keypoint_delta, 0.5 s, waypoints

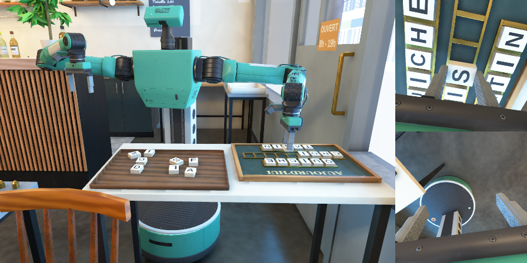R -533 174 1215, 0 100 0, -90 0 43, 110. L 356 366 990, 0 100 -1, 3 1 100, 43. Base. Camera 429, 0 30 95, 100 1 0

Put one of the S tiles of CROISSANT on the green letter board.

R500501500499500500499500500 L522511498501500491501500509 B500500500
